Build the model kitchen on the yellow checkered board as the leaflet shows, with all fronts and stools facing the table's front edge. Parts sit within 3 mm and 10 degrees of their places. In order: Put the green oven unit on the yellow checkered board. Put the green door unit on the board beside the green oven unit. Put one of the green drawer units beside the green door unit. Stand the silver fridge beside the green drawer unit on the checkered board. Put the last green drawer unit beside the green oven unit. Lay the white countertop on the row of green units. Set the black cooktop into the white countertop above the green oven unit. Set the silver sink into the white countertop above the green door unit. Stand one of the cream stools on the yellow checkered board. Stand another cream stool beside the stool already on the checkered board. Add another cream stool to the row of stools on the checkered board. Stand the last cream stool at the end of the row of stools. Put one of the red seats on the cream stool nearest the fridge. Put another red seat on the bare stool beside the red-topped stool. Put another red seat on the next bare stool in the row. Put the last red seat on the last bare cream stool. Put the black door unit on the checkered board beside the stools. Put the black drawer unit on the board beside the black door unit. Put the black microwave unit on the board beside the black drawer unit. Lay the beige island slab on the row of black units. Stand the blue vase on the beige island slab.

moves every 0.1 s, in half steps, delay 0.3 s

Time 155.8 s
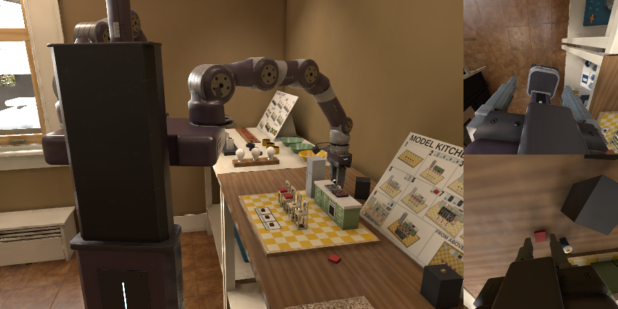C517 R597618543501600501518501402036e553513517 L421585582500600500600500491094e408471544

R497504499500500500500
hold
R499498498
R499498498500500500475
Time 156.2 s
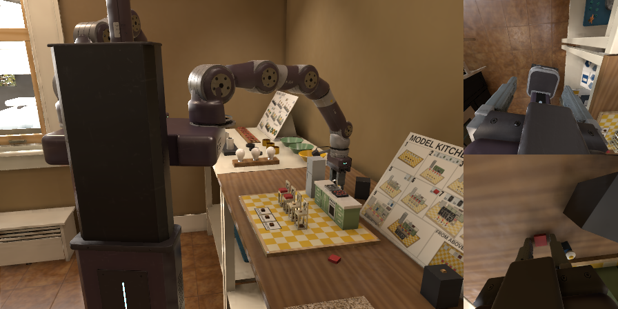C517 R597622543500600500519500402036e553517517 L421586582500600500600500491094e408471544

hold
hold
hold
hold
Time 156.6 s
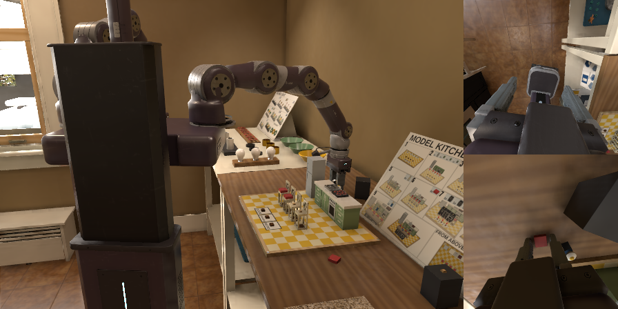C517 R597622543500600500519500402028e553518517 L421586582500600500600500491094e408471544

hold
R497482497
R497464497
R497438499
R497416499
R497402497
